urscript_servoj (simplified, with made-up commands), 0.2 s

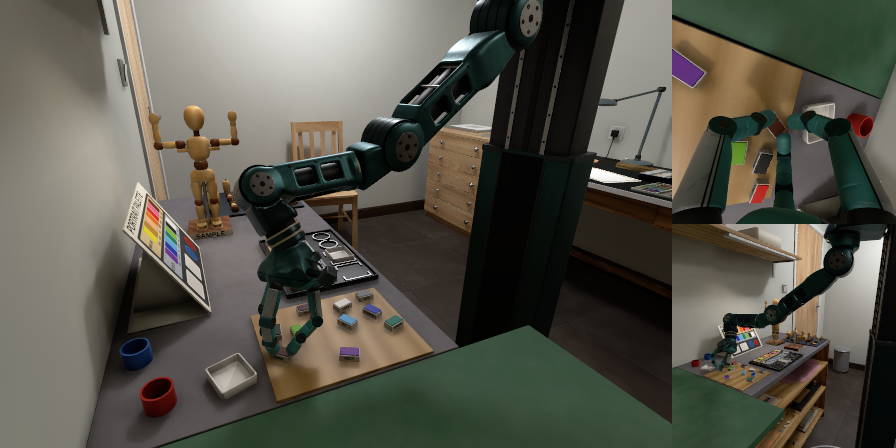R joints 2 46 41 29 -105 15, 629 71 836, 36 27 -89, 88 -42 23, 21, tips 0 -21 152, 12 7 149, -19 11 152. Torso joints 685. Base. Camera 795 501 1215, -50 -78 -37, -84 54 -1
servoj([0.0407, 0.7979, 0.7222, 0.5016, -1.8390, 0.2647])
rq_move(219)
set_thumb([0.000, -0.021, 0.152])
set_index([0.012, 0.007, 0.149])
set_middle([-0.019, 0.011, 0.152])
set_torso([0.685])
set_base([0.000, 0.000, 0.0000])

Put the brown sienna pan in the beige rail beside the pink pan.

servoj([0.0405, 0.7988, 0.7195, 0.5013, -1.8374, 0.2640])
rq_move(243)
set_thumb([0.000, -0.018, 0.151])
set_index([0.015, 0.008, 0.151])
set_middle([-0.015, 0.009, 0.151])
set_base([0.000, 0.000, 0.0002])
